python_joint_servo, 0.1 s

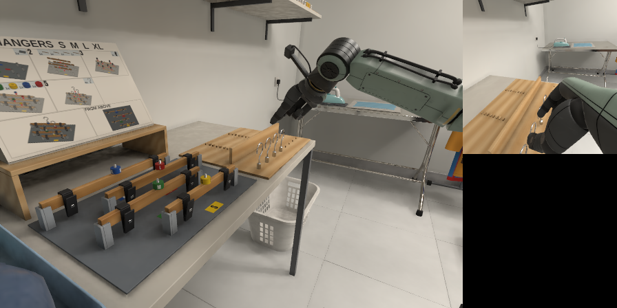R joints -2 -9 118 -35 -70 98, 561 -87 179, 63 9 -77, 14 -99 0, 20, tips 20 29 148, 20 84 150, 8 52 89, -13 48 80. Torso joints 744. Base. Camera 219 607 346, 56 -75 -36, -80 -60 2
arm.servo_j([-0.038, -0.166, 2.062, -0.619, -1.225, 1.707])
arm.gripper.move(0.020)
arm.move_thumb(0.020, 0.029, 0.148)
arm.move_index(0.020, 0.084, 0.150)
arm.move_middle(0.008, 0.052, 0.089)
arm.move_ring(-0.013, 0.048, 0.080)
torso.move(0.744)
base.move(0.000, 0.000, 0.000)

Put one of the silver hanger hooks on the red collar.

arm.servo_j([0.012, -0.148, 1.886, -0.655, -1.080, 1.806])
arm.gripper.move(0.021)
arm.move_thumb(0.020, 0.030, 0.148)
arm.move_middle(0.008, 0.053, 0.089)
arm.move_ring(-0.013, 0.048, 0.079)
